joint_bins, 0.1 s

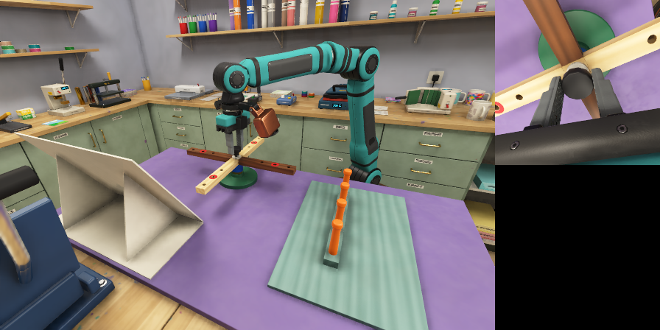R joints 27 13 81 0 86 -111, 711 -332 120, 0 0 -100, -99 10 0, 34. Camera 1284 119 440, -72 -51 -47, -56 83 -5

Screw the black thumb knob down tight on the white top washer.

128 128 128 128 128 170 53
